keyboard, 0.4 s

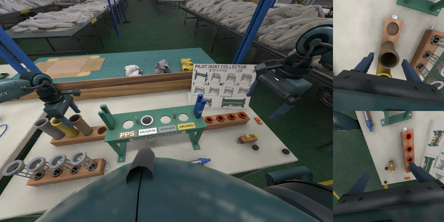R 351 289 294, 0 100 -1, -16 1 99, 110. L -459 432 342, 0 100 0, 16 0 -99, 78. Base. Head -10 48. Camera 619, 0 75 67, 100 0 0

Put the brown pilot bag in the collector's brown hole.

L> x30
